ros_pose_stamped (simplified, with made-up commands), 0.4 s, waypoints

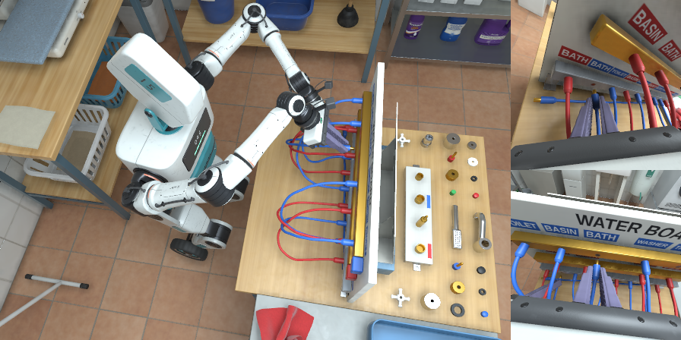R 601 96 1089, 62 10 -78, 15 -99 0, 16. L 575 243 873, 70 -39 -59, 11 -76 64, 16. Base. Camera 607 -512 2159, -20 38 -90, 95 31 -8
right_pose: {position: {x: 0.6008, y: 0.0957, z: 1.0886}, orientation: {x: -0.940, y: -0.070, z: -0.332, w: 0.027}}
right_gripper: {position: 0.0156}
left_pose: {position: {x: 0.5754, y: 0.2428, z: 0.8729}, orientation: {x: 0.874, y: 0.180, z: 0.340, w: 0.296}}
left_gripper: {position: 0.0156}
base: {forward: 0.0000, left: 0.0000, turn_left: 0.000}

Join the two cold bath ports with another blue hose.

right_pose: {position: {x: 0.6185, y: 0.0977, z: 1.0887}, orientation: {x: -0.938, y: -0.070, z: -0.338, w: 0.028}}
right_gripper: {position: 0.0000}
left_pose: {position: {x: 0.5958, y: 0.2465, z: 0.8729}, orientation: {x: 0.872, y: 0.183, z: 0.345, w: 0.295}}
left_gripper: {position: 0.0000}
base: {forward: 0.0002, left: 0.0000, turn_left: 0.000}
